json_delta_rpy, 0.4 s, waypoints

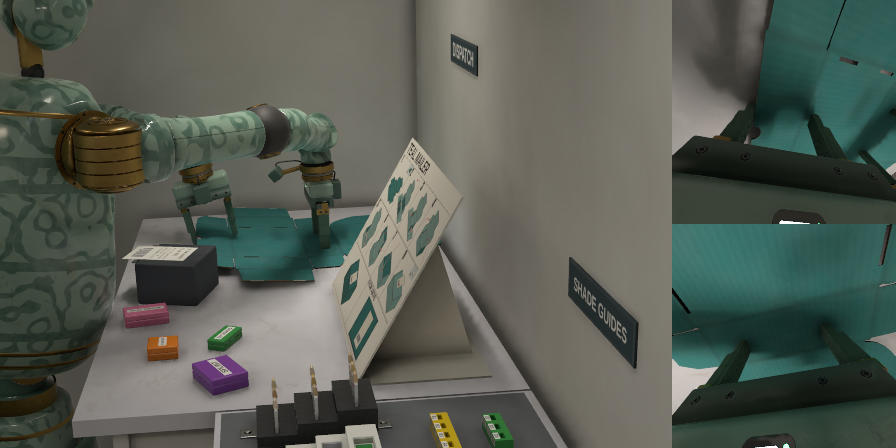R 643 -80 15, 2 -1 -100, 57 82 0, 100. L 481 68 27, 17 -11 -98, 81 -55 20, 71. Base. Camera -697 -1597 610, 65 71 -27, 73 -68 -3

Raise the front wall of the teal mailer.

{"right": {"position": {"x": -1.7, "y": 1.0, "z": -13.3}, "rotation": {"roll": 0.5, "pitch": 0.2, "yaw": 0.6}}, "left": {"position": {"x": 5.6, "y": -2.4, "z": 3.9}, "rotation": {"roll": -0.2, "pitch": -0.4, "yaw": 0.1}, "grip": 0.64}, "base": {"forward": 0.1, "left": -0.1, "turn_left": 0.0}}
